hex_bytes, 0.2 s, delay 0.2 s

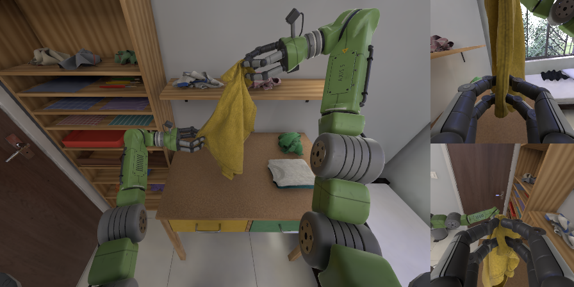R 93 124 482, -93 35 10, 5 -15 99, 0, tips 19 -11 145, 18 5 143, -18 8 144, -18 -8 145. L -54 398 495, 99 8 9, 8 16 -98, 0, tips 19 10 145, 18 -4 142, -18 -8 143, -18 7 143. Base. Head 0 40. Camera 1544, 0 65 76, 100 0 0

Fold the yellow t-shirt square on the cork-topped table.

7DB7C47FE78A7BC75EFFF80080080080080080080080080080080080083681173A7FD7878B0FFF800800800800800800800800800800800800800800800800800
